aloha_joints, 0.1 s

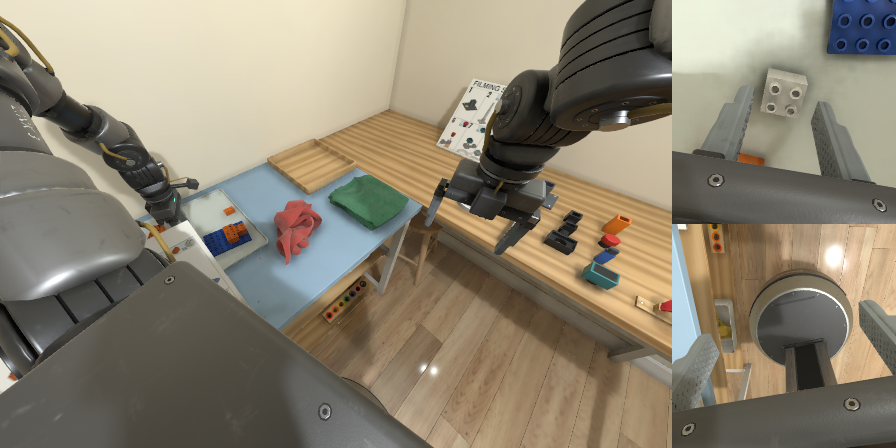R joints 144 -5 -132 104 -32 43 -159, 457 -11 262, 0 0 -100, 0 -100 0, 110. L joints -19 123 -48 103 -17 18 -110, 251 688 44, 0 0 -100, -59 -81 0, 46. Torso joints 635. Base. Camera 117 43 569, 57 36 -74, 54 -84 0
[-0.337, 2.141, -0.844, 1.802, -0.299, 0.319, -1.917, 0.42, 2.516, -0.094, -2.299, 1.810, -0.553, 0.745, -2.770, 1.00, 0.635, 0.000, 0.000, 0.000]

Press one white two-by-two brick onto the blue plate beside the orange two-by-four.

[-0.366, 2.108, -0.818, 1.787, -0.304, 0.297, -1.921, 0.42, 2.516, -0.094, -2.299, 1.811, -0.553, 0.745, -2.770, 1.00, 0.635, 0.000, 0.000, 0.000]
